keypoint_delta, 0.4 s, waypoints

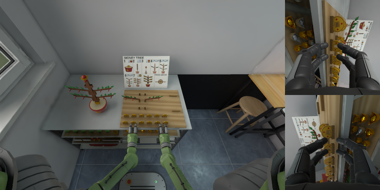R 148 854 356, 0 35 94, 1 94 -35, 22, tips 18 -20 147, 18 18 146, -18 18 146, -18 -21 147. L -67 852 358, 0 34 94, 0 -94 34, 23, tips 18 20 146, 18 -19 146, -18 -19 146, -18 19 146. Base. Head 0 52. Camera 881, 0 79 62, 100 0 0

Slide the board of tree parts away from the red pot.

R499493497500495502500504499t500500500i500504502m500505502r500500500 L501494496498494501498502499t500500500i500498501m500497501r500501500 B500500500 E498501
